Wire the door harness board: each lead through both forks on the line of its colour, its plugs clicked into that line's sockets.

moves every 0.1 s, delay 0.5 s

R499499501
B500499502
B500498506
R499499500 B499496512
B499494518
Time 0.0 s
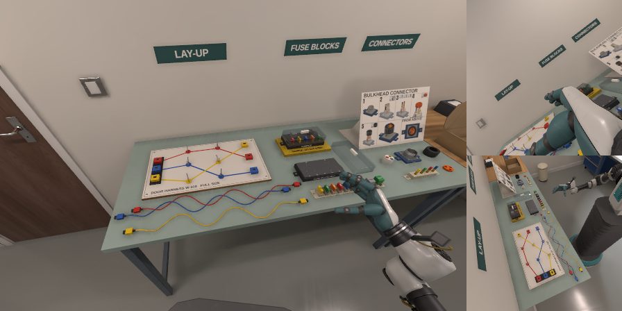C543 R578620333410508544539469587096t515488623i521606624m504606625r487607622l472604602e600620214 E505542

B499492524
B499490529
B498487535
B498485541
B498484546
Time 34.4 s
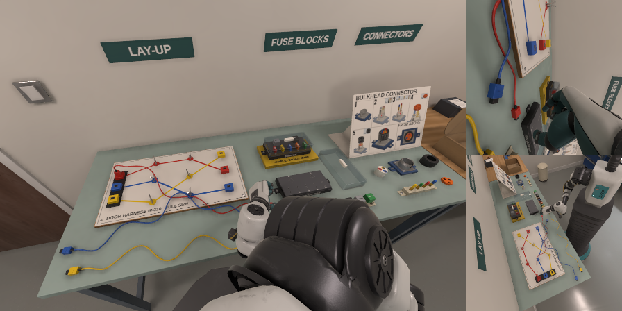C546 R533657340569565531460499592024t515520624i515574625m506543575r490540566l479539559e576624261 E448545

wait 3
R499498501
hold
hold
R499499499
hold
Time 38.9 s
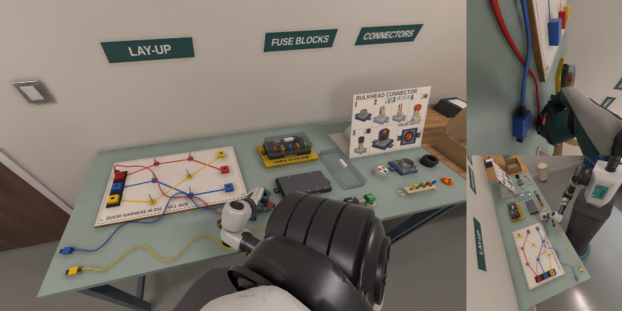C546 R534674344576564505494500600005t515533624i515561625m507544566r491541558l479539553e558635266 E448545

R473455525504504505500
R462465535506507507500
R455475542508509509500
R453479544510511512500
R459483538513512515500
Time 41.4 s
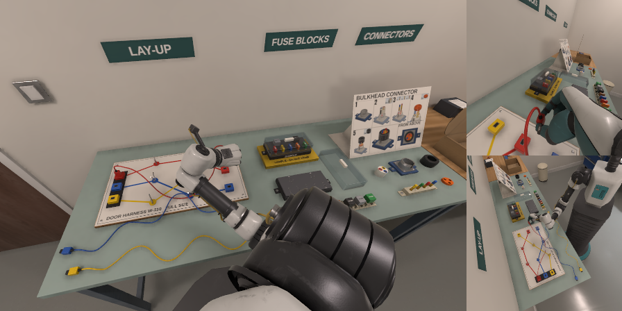C546 R495641378496584554595485529005t515533624i515561625m507545563r490542556l478541551e525638295 E448545

R500509496
hold
hold
hold
hold
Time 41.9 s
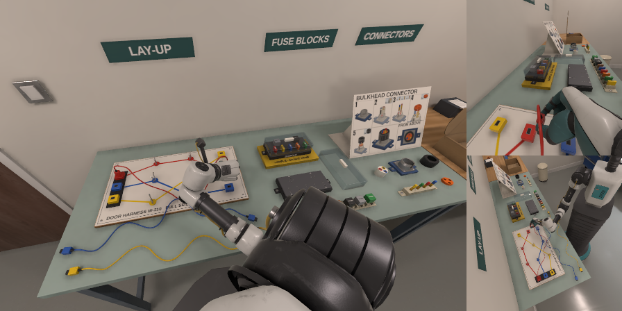C546 R493655376492575565599497516005t515533624i515561625m507545563r490542556l478541551e525641287 E448545

hold
R500497500
hold
R500498499
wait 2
R497501508
R493504517
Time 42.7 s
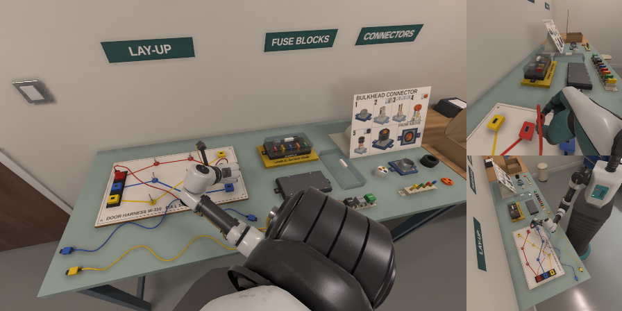C546 R494656376492575565599497516005t515533624i515561625m507545563r490542556l478541551e526641285 E448545

R491505523
R492506521
R495507513
R497509505
R499509500500499499500
R499508499500499498500
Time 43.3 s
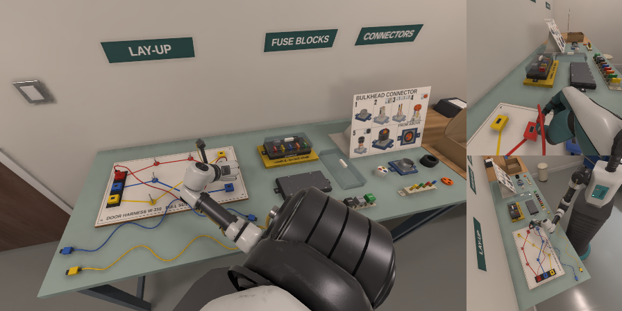C546 R492658381492575565599497516005t515533624i515561625m507545563r490542556l478541551e524641288 E448545

R500505498501500498500
R499503499501500498500
R500503499500496499500
R501503499499491499500
R502503499499488500500
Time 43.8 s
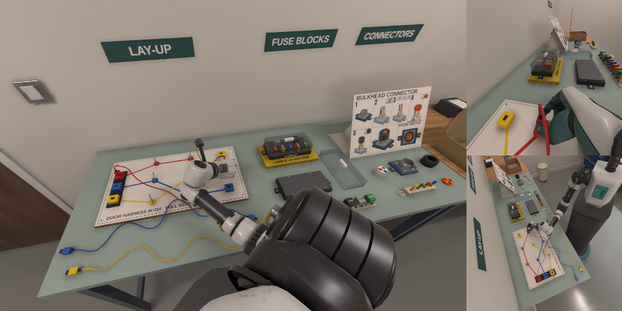C546 R491662385492576565599496516005t515533624i515561625m507545563r490542556l478541551e521639291 E448545

R501503499499489500500
R501503499499492500500
R500503499499497499500
R499504499500503499500
R498505499500507499500
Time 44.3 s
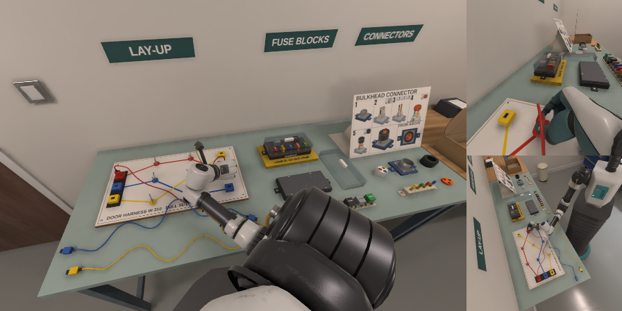C546 R491663386489575565597494523005t516533624i515561625m507545563r490542556l478541551e523640291 E448545

R498505499499506499500
hold
hold
R500500499499503501500
R500496499499505503500
